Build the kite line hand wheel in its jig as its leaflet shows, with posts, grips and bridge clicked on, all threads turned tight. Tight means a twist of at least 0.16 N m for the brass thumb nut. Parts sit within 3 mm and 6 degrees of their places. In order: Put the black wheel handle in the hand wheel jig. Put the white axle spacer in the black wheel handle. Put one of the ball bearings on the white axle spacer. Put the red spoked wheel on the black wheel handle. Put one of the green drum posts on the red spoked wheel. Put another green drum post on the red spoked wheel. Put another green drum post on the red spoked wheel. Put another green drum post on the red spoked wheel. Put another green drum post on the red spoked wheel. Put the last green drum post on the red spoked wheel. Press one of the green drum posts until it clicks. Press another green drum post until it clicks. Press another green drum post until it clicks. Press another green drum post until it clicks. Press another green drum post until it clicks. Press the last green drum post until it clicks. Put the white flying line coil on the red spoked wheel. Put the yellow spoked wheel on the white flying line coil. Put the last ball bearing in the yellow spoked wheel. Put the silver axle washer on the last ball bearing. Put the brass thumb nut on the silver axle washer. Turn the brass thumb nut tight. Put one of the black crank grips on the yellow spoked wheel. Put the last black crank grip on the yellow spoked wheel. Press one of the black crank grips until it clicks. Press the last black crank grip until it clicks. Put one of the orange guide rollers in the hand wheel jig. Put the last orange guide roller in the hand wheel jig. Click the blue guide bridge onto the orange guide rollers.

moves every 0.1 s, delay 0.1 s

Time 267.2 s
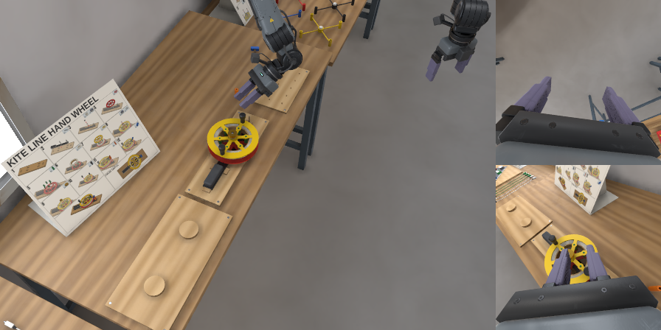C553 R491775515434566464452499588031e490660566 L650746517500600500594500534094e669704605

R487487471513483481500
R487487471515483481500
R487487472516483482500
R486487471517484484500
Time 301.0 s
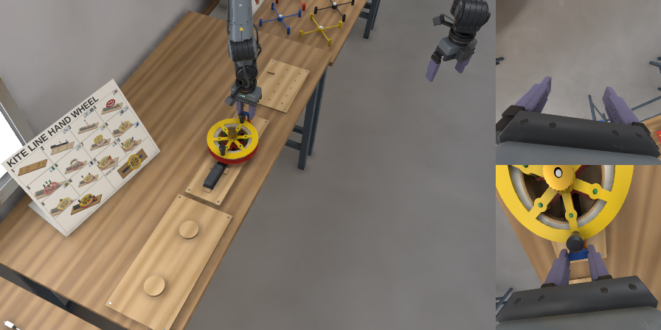C553 R499805529500600500410500543034e495671568 L650746517500600500594500534094e669704605

R502507504
R503506505
R504509507
R505510508
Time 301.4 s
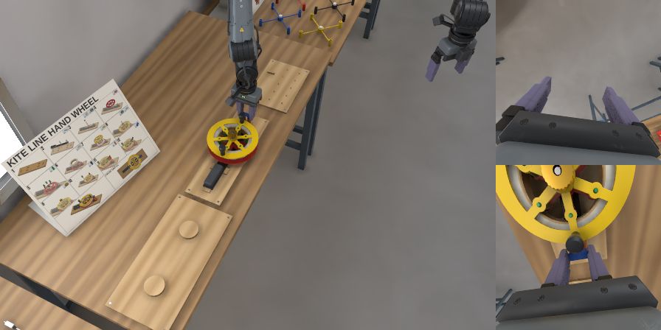C553 R499806529499600499410500543034e495672568 L650746517500600500594500534094e669704605

R506510509
hold
R505510509
R504506506
R502502503
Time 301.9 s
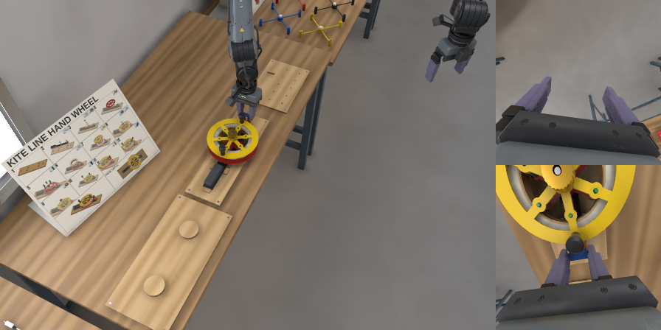C553 R499806529499600498410500543034e495672568 L650746517500600500594500534094e669704605

R501498501
R500495500
R500495500
R500497500
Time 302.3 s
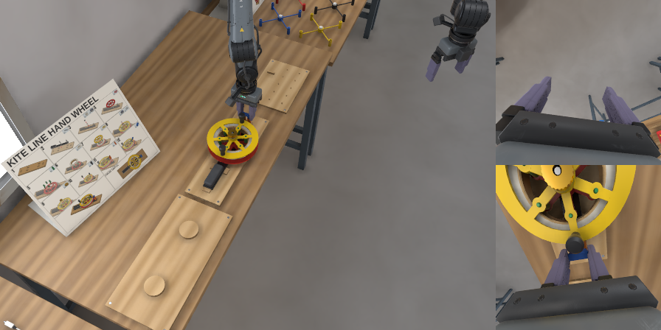C553 R499805529500600500410500543034e495671568 L650746517500600500594500534094e669704605

hold
hold
R500501500
R500502500
R500502500
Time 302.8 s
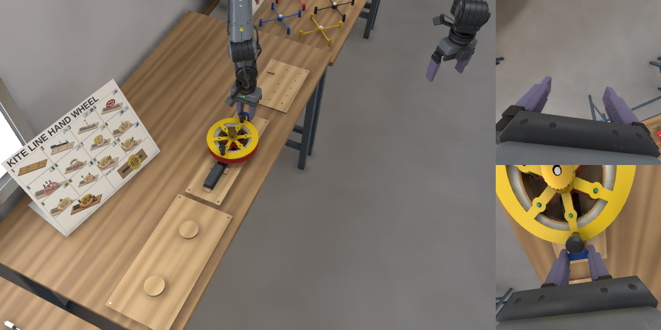C553 R499805529500600500410500543034e495671568 L650746517500600500594500534094e669704605

R499501500500500500510
R499500500500500500509
hold
hold
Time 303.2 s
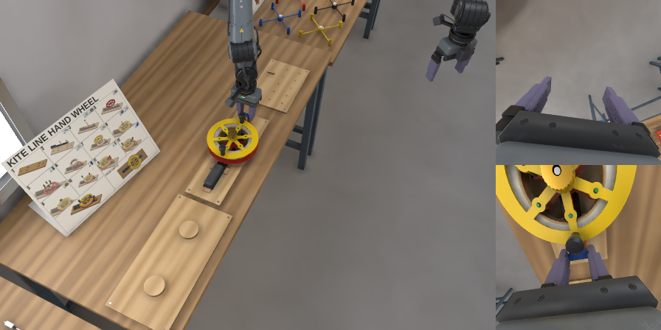C553 R499806529500600500410500543041e495671568 L650746517500600500594500534094e669704605

R500498500
R501487500
R500474500
R499461500
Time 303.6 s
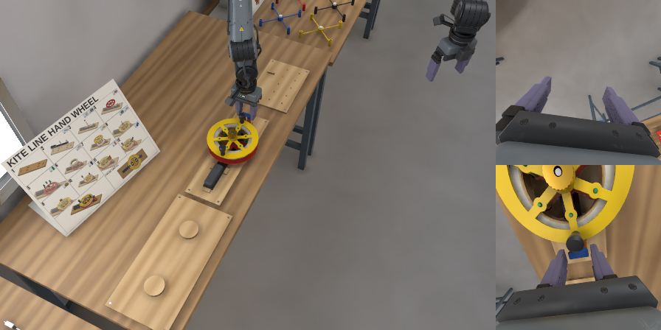C553 R499802529500600499410500543043e492666568 L650746517500600500594500534094e669704605

R500454501
R500457500
R500465500
R501481500
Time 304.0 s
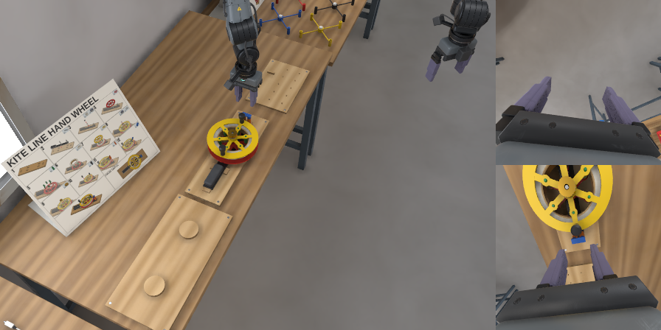C553 R499783529499600499410500543043e485648567 L650746517500600500594500534094e669704605

R500494500
hold
hold
hold
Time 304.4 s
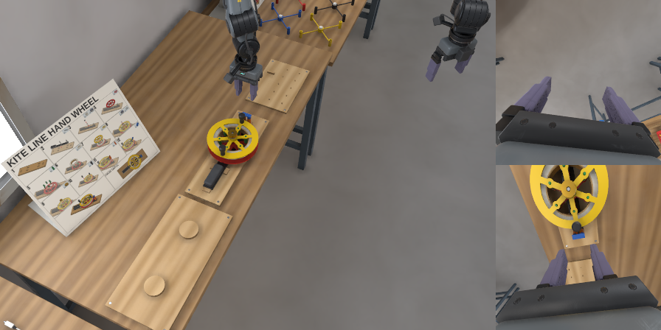C553 R499780529500600500410500543043e484647567 L650746517500600500594500534094e669704605

hold
hold
hold
hold
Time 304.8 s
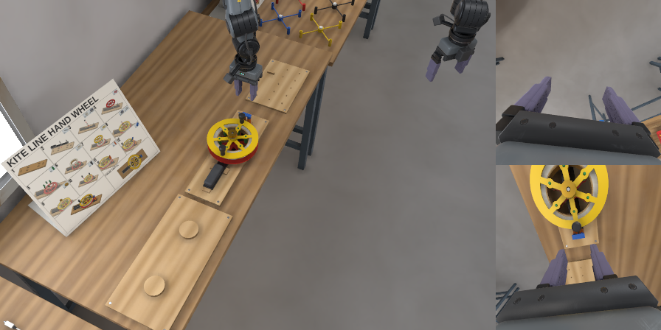C553 R499780529500600500410500543043e484647567 L650746517500600500594500534094e669704605

hold
hold
hold
hold
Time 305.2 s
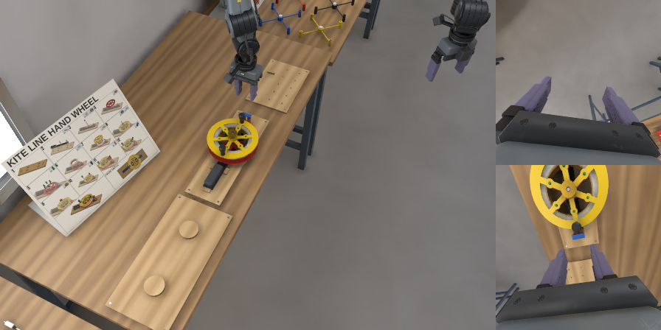C553 R499780529500600500410500543043e484647567 L650746517500600500594500534094e669704605

done
